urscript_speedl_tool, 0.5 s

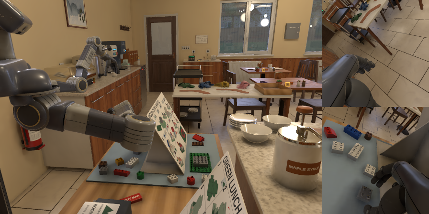R -138 472 975, -10 99 5, 51 1 86, 45, tips 15 17 124, 23 77 125, 6 77 126, -10 41 66, -22 39 59. L -338 191 1473, 0 100 0, -55 0 -83, 96, tips 15 12 123, 21 -106 124, 4 -106 125, -13 -107 122, -28 -104 102. Base. Camera 548, -1 29 96, 100 3 0

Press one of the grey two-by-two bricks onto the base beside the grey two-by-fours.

speedl(in_tool([0.008, 0.022, 0.041, 0.01, 0.01, -0.13]), a=5) # right
rq_move(134) # right
set_thumb([0.000, 0.000, 0.000]) # right
set_index([0.000, 0.000, 0.000]) # right
set_middle([0.000, 0.000, 0.000]) # right
set_ring([0.000, 0.000, 0.000]) # right
set_little([0.000, 0.000, 0.000]) # right
speedl(in_tool([0.000, 0.001, 0.000, 0.00, 0.00, 0.00]), a=5) # left
rq_move(0) # left
set_thumb([0.000, 0.000, 0.000]) # left
set_index([0.000, 0.000, 0.000]) # left
set_middle([0.000, 0.000, 0.000]) # left
set_ring([0.000, 0.000, 0.000]) # left
set_little([0.000, 0.000, 0.000]) # left
set_base([0.000, 0.000, 0.000])
